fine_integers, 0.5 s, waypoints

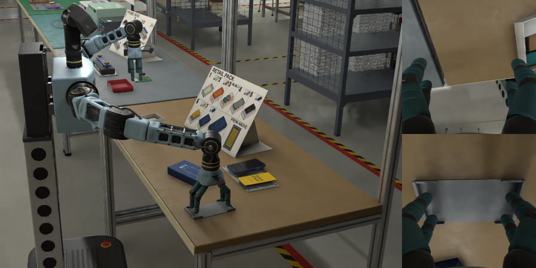R 458 -598 25, 0 0 -100, -98 -22 0, 100, tips 19 -58 131, 19 58 131, -19 58 131, -19 -58 131. L 330 385 198, 0 0 -100, 0 -100 0, 112, tips 19 66 131, 19 -66 131, -19 -66 131, -19 66 131. Base. Camera 41 -2232 962, 21 90 -38, 97 -22 1
45784,-59832,2453,24494,-19654,11,9997,1883,-5819,13103,1857,5797,13111,-1857,5770,13118,-1857,-5772,13119,33034,38544,19799,31414,0,-32,11170,1857,6605,13107,1857,-6612,13103,-1857,-6612,13103,-1857,6605,13106,0,0,0

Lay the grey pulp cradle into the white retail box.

45778,-59846,1536,24491,-19654,15,10006,1882,-5837,13107,1857,5794,13117,-1857,5771,13122,-1857,-5772,13123,33036,38536,19800,31411,1,-33,11170,1857,6605,13107,1857,-6612,13103,-1857,-6612,13103,-1857,6605,13106,5,8,-6
